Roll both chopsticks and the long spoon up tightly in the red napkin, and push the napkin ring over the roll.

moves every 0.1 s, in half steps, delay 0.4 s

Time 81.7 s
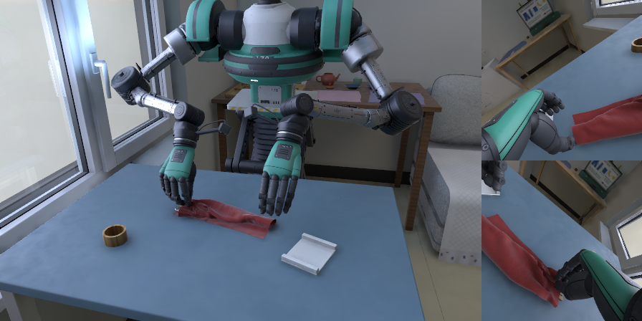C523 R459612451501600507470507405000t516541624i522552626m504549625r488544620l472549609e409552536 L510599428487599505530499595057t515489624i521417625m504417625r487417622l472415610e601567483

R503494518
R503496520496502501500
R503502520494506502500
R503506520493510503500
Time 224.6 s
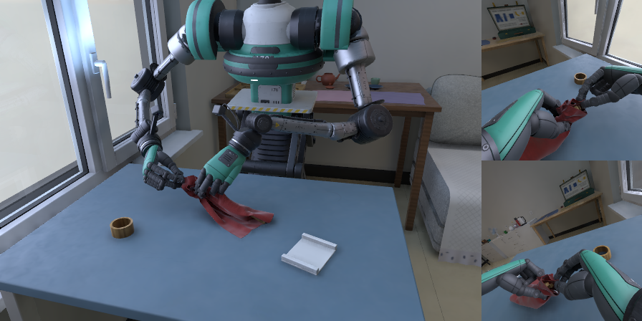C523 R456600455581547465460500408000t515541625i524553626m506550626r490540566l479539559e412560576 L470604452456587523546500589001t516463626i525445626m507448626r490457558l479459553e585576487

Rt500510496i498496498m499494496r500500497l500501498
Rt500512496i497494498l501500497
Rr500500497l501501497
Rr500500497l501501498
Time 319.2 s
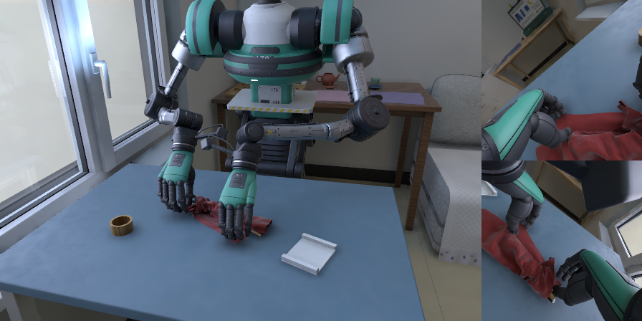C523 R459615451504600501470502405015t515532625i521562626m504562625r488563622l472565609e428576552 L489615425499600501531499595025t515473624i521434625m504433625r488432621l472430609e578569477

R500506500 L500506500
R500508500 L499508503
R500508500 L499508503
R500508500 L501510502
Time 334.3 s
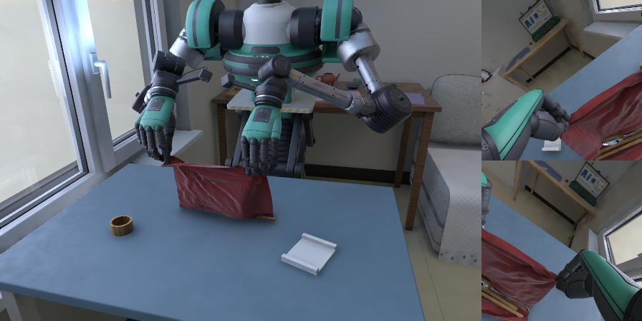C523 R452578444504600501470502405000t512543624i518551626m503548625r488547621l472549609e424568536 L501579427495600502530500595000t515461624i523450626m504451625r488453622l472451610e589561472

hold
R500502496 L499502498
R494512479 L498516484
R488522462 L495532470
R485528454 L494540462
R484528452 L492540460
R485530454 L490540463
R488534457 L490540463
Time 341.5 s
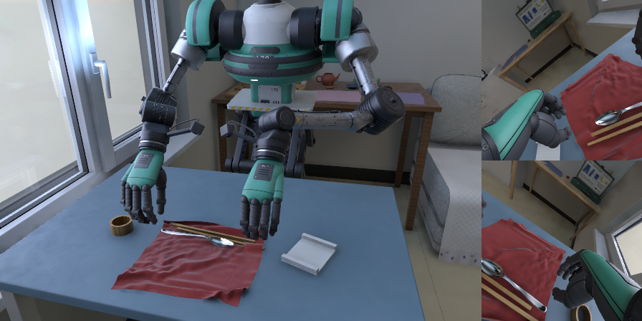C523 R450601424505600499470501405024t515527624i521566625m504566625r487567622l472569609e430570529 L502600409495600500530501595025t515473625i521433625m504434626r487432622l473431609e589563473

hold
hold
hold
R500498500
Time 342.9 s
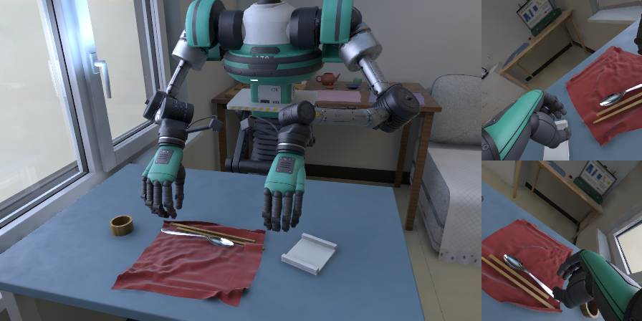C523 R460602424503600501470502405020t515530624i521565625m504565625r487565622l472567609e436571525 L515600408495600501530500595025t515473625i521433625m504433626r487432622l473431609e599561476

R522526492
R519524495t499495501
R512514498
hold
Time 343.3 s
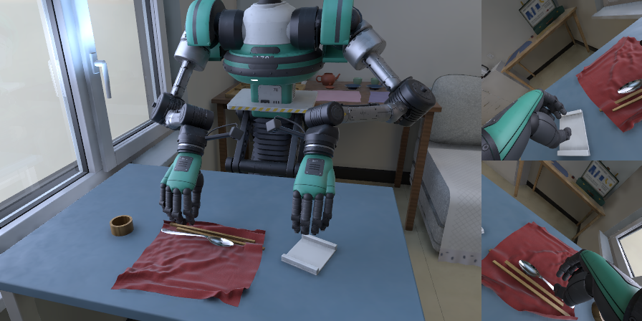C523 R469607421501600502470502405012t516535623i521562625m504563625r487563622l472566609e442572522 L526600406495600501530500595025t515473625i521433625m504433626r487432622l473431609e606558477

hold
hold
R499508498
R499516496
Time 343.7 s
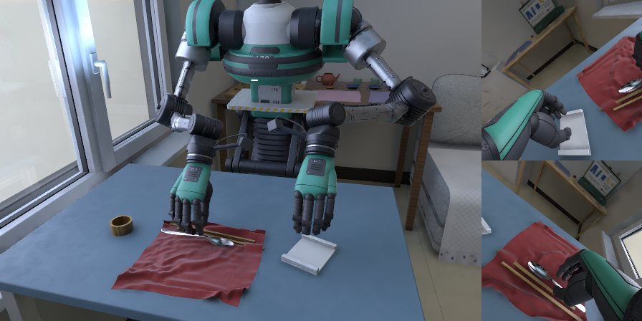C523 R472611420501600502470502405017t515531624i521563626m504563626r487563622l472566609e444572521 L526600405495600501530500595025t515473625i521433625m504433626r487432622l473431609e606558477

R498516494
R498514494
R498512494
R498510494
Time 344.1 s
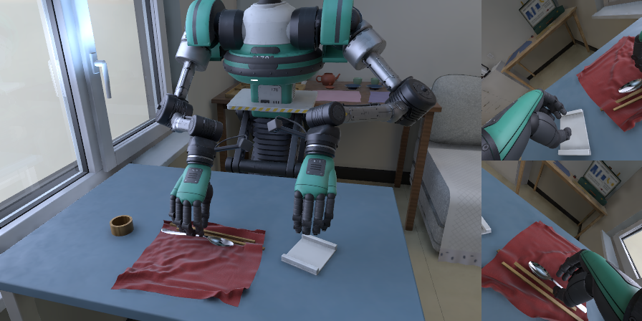C523 R472612420501600502470502405018t515531624i521563626m504563626r487563622l472566609e444573521 L526600406495600501530500595025t515473625i521433625m504433626r487432622l473431609e606558477

R499504496
hold
hold
hold
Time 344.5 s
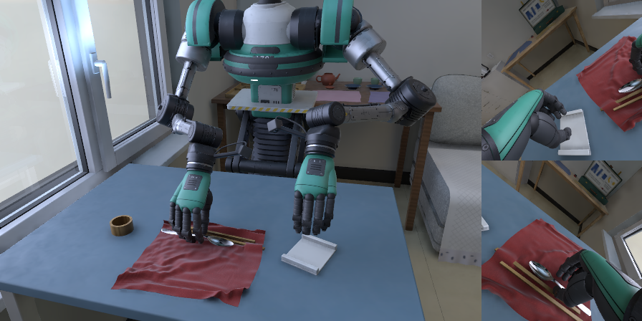C523 R472615419501600501470502405018t515531624i521563626m504563626r487563622l472566609e445572520 L525600406495600501530500595025t515473625i521433625m504433626r487432622l473431609e606558477

hold
hold
hold
Rt501505500i500494499m500494499r500495500l500496500
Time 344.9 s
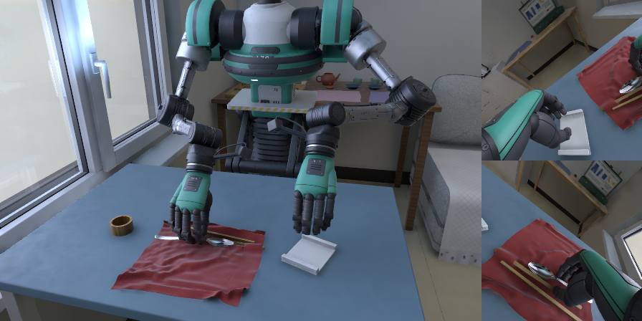C523 R472615418501600502470502405018t514531624i521563626m504563626r487563622l472566609e445572520 L526600406495600501530500595025t515473625i521433625m504433626r487432622l473431609e606558477

hold
Ri500494500m500494500r500495500l500496500
Rt500504500i500496500m500495500r500495500l500496500
Rt500505500i500501500m501500500r500495500l500496500
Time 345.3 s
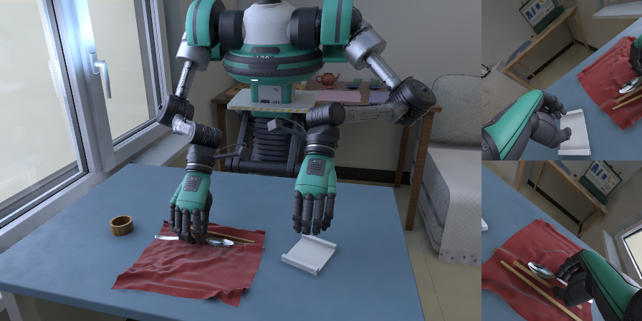C523 R472615419501600502470502405016t515531624i521562626m504562626r487563622l472566609e445572520 L526600406495600501530500595025t515473625i521433625m504433626r487432622l473431609e606558477

Rt500505500r500495500l500496500
R500502500t500506500r500495500l500496500
Rt500507499l500496500
Rt500504499i500499500r500499499
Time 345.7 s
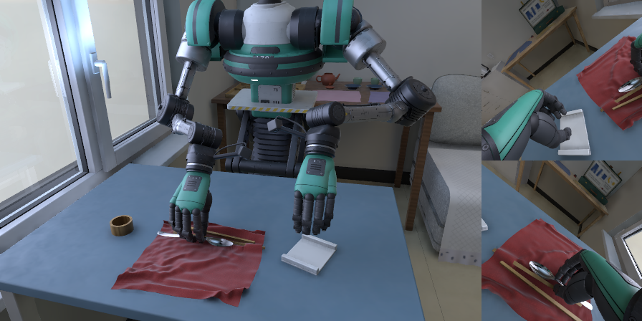C523 R471615418501600501470502405007t515535625i521557626m504557626r487556622l472560609e445572520 L526600406495600501530500595025t515473625i521433625m504433626r487432622l473431609e606558477

Rt501508497i500497499m500498499r501500499l501499500
Rt501507497i500496499
Rt501508497i500495499m500496499r501498499l500499500
Ri500494499r500499500
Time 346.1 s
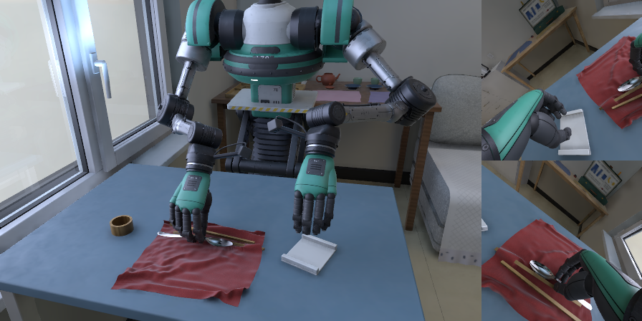C523 R471615418501600501470502405005t515539625i521559625m505559625r487553622l472555609e445572520 L526600406495600501530500595025t515473625i521433625m504433626r487432622l473431609e606558477

hold
Ri499494498
Rt500507498r500499500
hold
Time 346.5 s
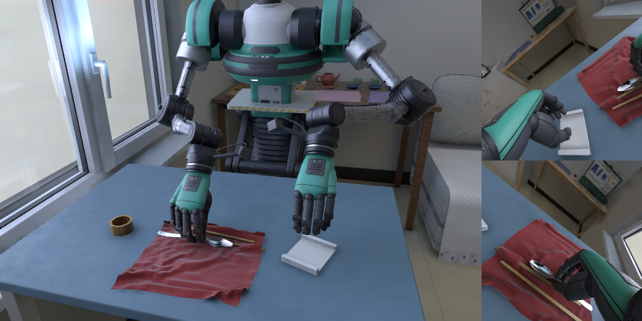C523 R471615418501600501470502405002t515541624i521559626m504558625r488553621l472554609e445572520 L526600406495600501530500595025t515473625i521433625m504433626r487432622l473431609e606558477

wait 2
R501496497
R504490494
R505484492
R506484493
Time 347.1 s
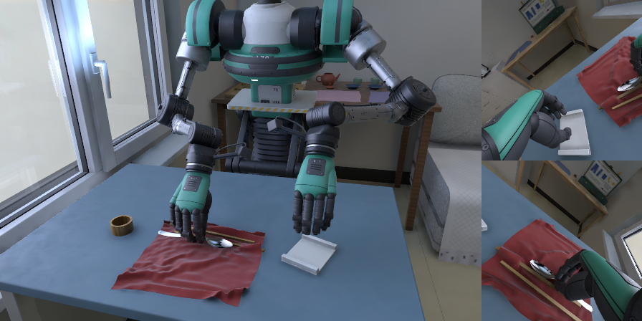C523 R471615418501600501470502405002t515541624i521558626m504557625r488552622l472554609e445572520 L526600406495600501530500595025t515473625i521433625m504433626r487432622l473431609e606558477

R503490497
Rt501504499r500499500
hold
Rt500499502i500497501m499497501l501499500
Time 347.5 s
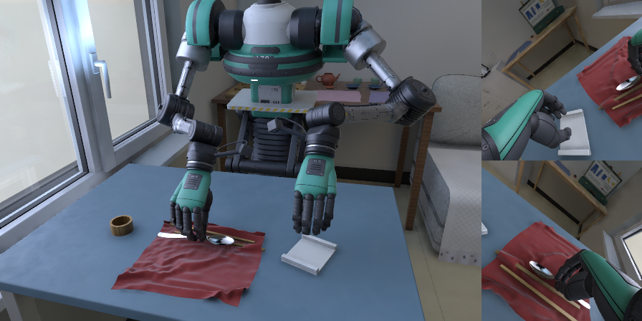C523 R472613417501600502470502405000t515544623i521555625m505555625r488552622l472554609e446572519 L526600405495600501530500595025t515473625i521433625m504433626r487432622l473431609e606558477

hold
Rt500499501i500496501m500496501
R504500499t500494500i500502500m500504500r500506500l500506500 L502496499
R514498491t500494499i500503499r500507500 L504484499
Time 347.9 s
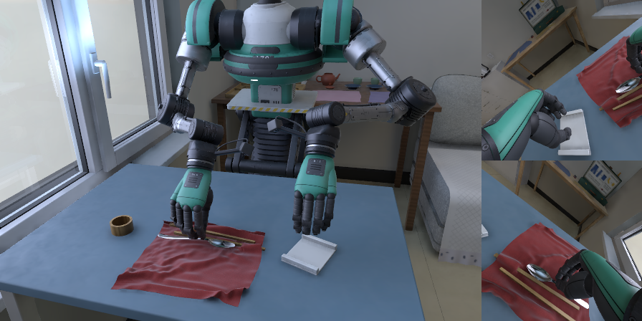C523 R472612417501600501470502405000t515544624i521556625m504554625r488551622l472554609e446571518 L525600406495600501530500595025t515473625i521433625m504433626r487432622l473431609e606558477

R523498483t500497499i500502499m500502499r500503500l500503500 L507474497
R528498479t500494500i500506499m500505500r500505500l500505500 L509472496
R528498479t500498500i500503499m500502500r500502500l500502500 L508474499
R527498481t500493500i500506499m500507500r500507500l500507500 L504484500
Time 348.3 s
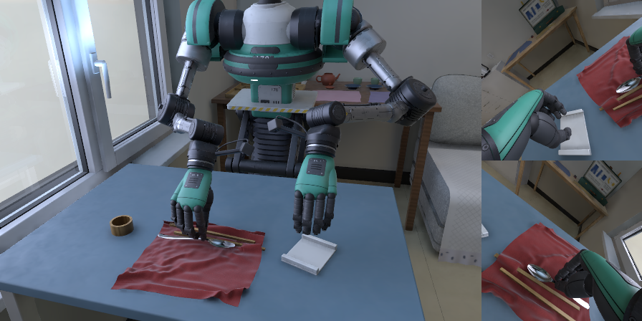C523 R474612416501600502470502405001t515539625i521555627m504555625r488555622l473557609e447571518 L526599405495600501530500595025t515473625i521433625m504433626r487432622l473431609e606558477

R522500483i500504500
R515508488
R508514493
R502514495
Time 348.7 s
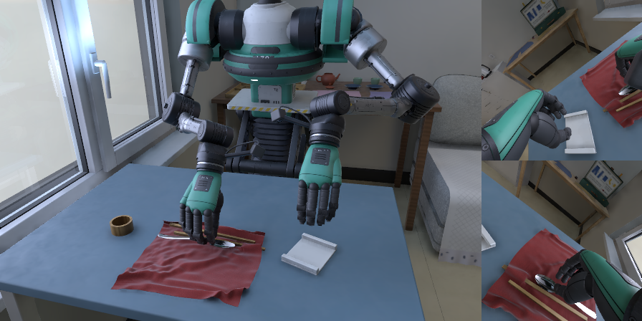C523 R480612411501600502470502405009t515535624i521559625m504559625r488560622l473561609e452569513 L527594405495600501530500595025t515473625i521433625m504433626r487432622l473431609e607556476

R500512494
R500506487
R497502482
R497498480
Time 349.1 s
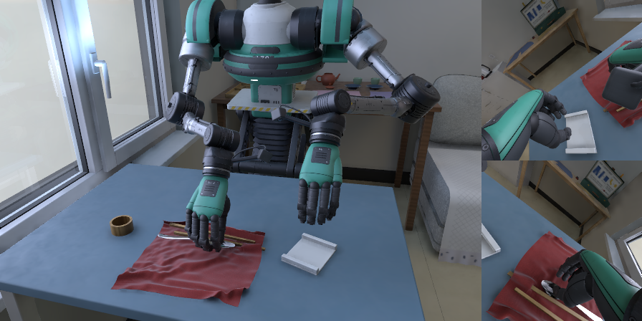C523 R482615409501600502470502405017t515531624i521563626m504563625r488564622l473565609e455568511 L527594405495600501530500595025t515473625i521433625m504433626r487432622l473431609e607556476

R496496482
R496492489
R493488498
R488482507
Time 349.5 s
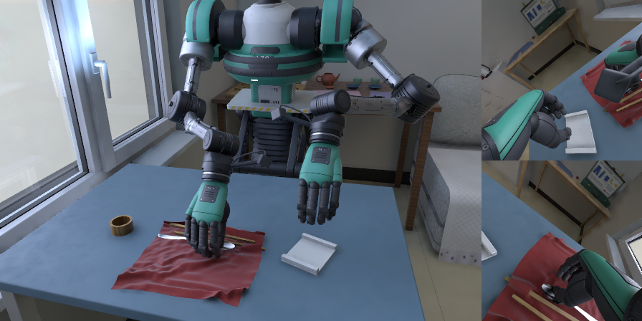C523 R481616406501600502470502405017t515531624i521563626m504563625r488564622l473565609e457566509 L527594405495600501530500595025t515473625i521433625m504433626r487432622l473431609e607556476

R483482517
R474488527
R468494534
R464496535
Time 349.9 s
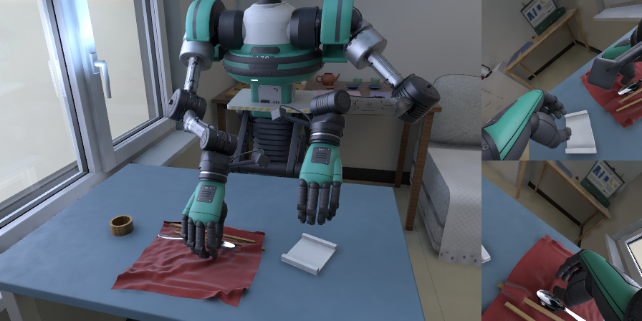C523 R480613405501600501470502405017t515531624i521563626m504563625r488564622l473565609e456566508 L527594405495600501530500595025t515473625i521433625m504433626r487432622l473431609e607556476

R469498531
R481500518
hold
hold
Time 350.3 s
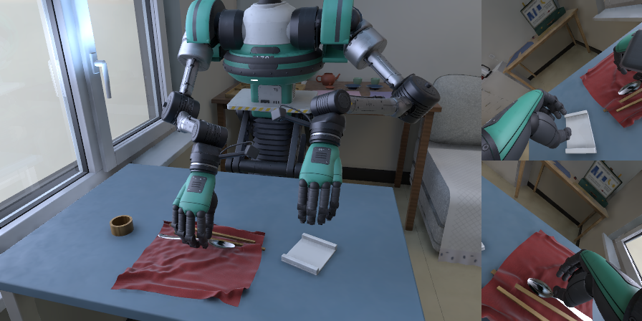C523 R473611412501600501470501405017t515531624i521563626m504563625r488564622l473565609e449569514 L527594405495600501530500595025t515473625i521433625m504433626r487432622l473431609e607556476

R502498499
R501498502498496501500t500499500i500501500m500501500r500501500l500501500
R496498508494486500500
R492498514492476501500t500498500i500502500m500502500r500501500l500501500 L492502501500504500500i500499500m500499500l500499500
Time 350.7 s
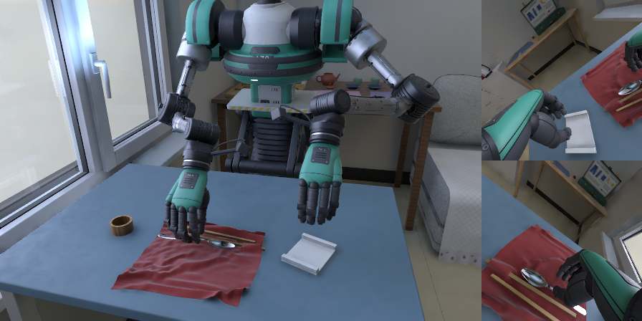C523 R471611414501600501470502405017t515531624i521563626m504563625r488564622l473565609e447570516 L527594405495600501530500595025t515473625i521433625m504433626r487432622l473431609e607556477

R489498515490472502500t500499500m500501500e459502528 L467512508500516500500
R491498516490470502500t500499500m500501500r500501500l500501500 L444522515497528499500t500501500m500498500r500499500l500498500
R491500516489472500500 L430526520497534499500i500499500
R490498514489472500500t500499500i500501500m500501500r500502500l500502500 L430528520497536499500t500502500i500499500r500498500l500498500
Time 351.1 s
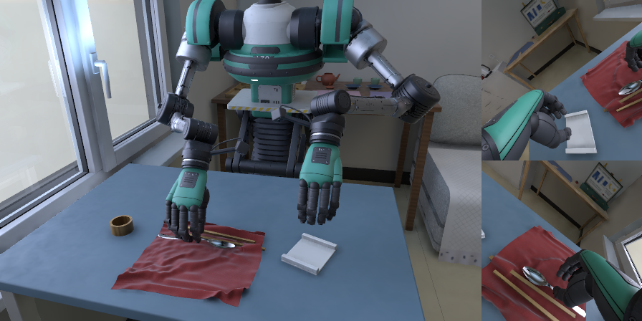C523 R470611415500600498480498402019t515530624i521564626m504564625r488564622l472566609e444571520 L527594405495600502531500595025t515473624i521433625m504433626r487432622l473431609e607556476

R489498515490472502500r500501500 L430526520498536501500i500499500
R492498514492474501500 L436528518498532501500i500499500m500499500
R495498508496486500500 L450530515500522500500
L466536511500514500500
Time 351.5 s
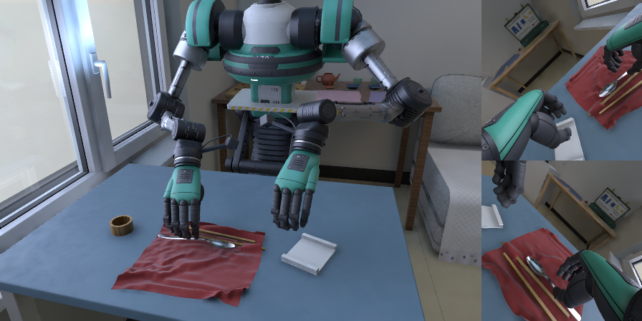C523 R468611418501599490501490401021t515529624i521565626m504565625r488566622l472567609e435571526 L513599409496600501553501585028t515474624i521432625m504431626r487431622l472429609e600559474

L481538505
R500500500500500500500 L491536504
L494520502
hold
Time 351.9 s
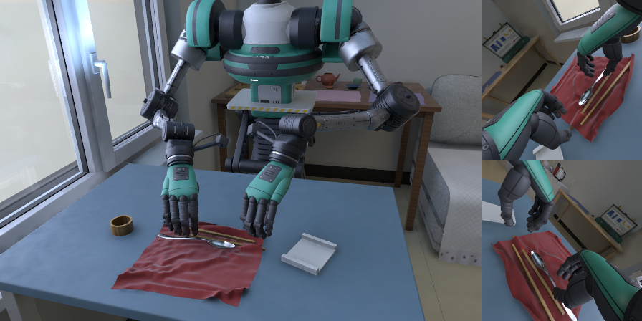C523 R467610420502599486513486402022t514529624i521565626m504565625r488566622l472568609e431571529 L502606412497600501567501574029t515475624i521431625m504431626r487430622l472428609e593561473

hold
hold
hold
R500506500 L502506499
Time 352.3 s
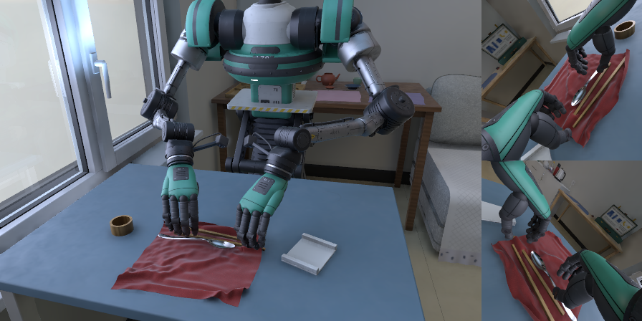C523 R467610420502599486513486402022t514529624i521565626m504565625r488566622l472568609e431571529 L500611412496600501568502574029t515475624i521431625m504430626r487430622l472428609e591563474

R500512500 L502514499
R502514499 L501518497
R501512497 L501516497
R500508500 L502508499
hold
L500500500
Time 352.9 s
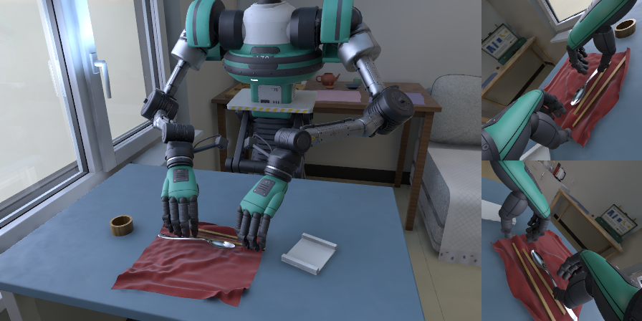C523 R467612419502599486513486402022t514529624i521565626m504565625r488566622l472568609e432571529 L501613412496600501568502574029t515475624i521431625m504430626r487430622l472428609e591563475

hold
hold
R500502500 L500500500
L501502502
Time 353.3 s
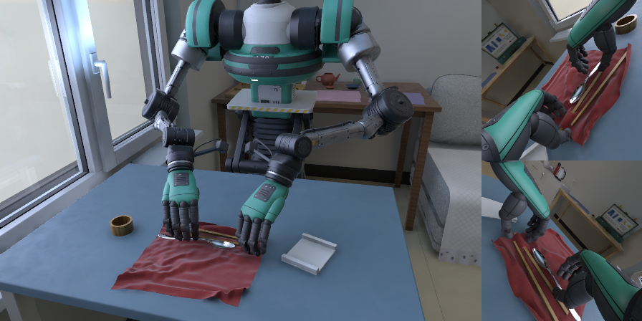C523 R467614419502599486513486402022t514529624i521565626m504565625r488566622l472568609e432571529 L501615412496600501568502574029t515475624i521431625m504430626r487430622l472428609e591564475

R500504500 L501504502
R500504500 L500504500
R502504499 L500504500
R502504499t501499500
L500502500
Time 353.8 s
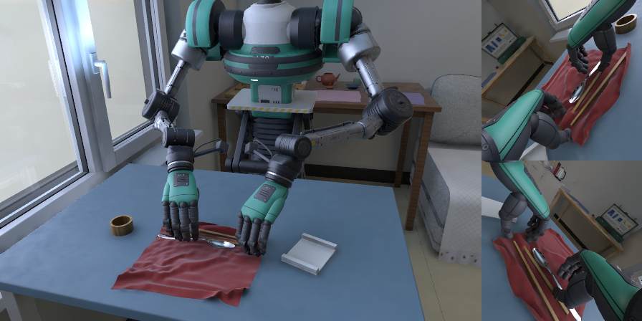C523 R467614419502599486513486402022t514529624i521565626m504565625r488566622l472568609e432571529 L501616412496600501568502574029t515475624i521431625m504430626r487430622l472428609e591564475

hold
Lt501501500
hold
hold
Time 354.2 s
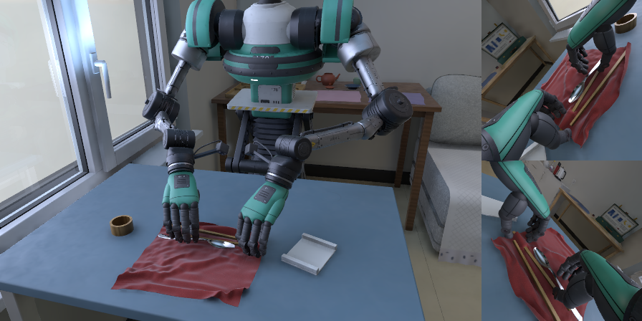C523 R467615419502599486513486402022t515528624i521565626m504565625r488566622l472568609e433571529 L501616412496600501568502574029t515475624i521431625m504431625r487430622l472428609e591564475

R501490502t500502500i500497500m500498500r500497500l500498500 Lm499500500
R500482506i500498500m500499500r500495500l500495500
R495482508504508499500t500506499i500496499m500499500
R486490509506518500500t500503500i500495500m500496500r500496500 Lm500499500
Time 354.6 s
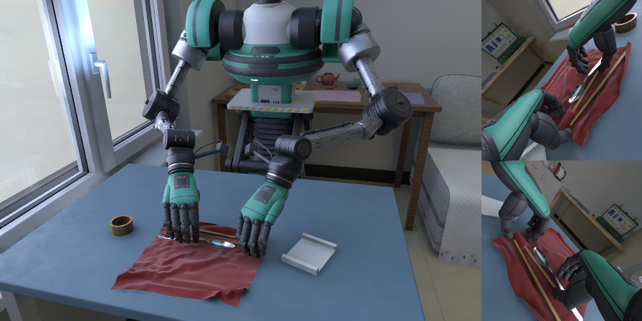C523 R467615419502599486513486402023t515528624i521565626m504565625r488566622l472568609e433571529 L501616411496600501568502574030t515476624i521431625m504431625r487430622l472428609e591564475

R482496509509524501500t500503500m500495500r500497500l500496500
R479500508511528500500t500502501i500496500r500495500l500496500
R477498507510530498500t500503501i500496500m500495500l500496500
R478498508510530498500t500503500i500495500m500495500r500495500l500496500
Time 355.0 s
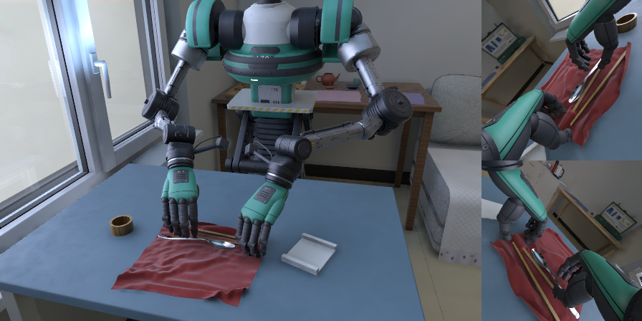C523 R466612421501599488507488401016t515532624i521561625m504564625r488561622l472564609e432572530 L501616412496600501568502574030t515476624i521431625m503431625r487430622l472428609e591564475

R479502508511526500500t500505500i500495500m500495500r500495500l500496500 Lm501500500
R483504506509520501500t499505500i500494500m500495500r500495500l500495500
R490508502504512500500t499505500m500495500l500495500
R496514501t500505500
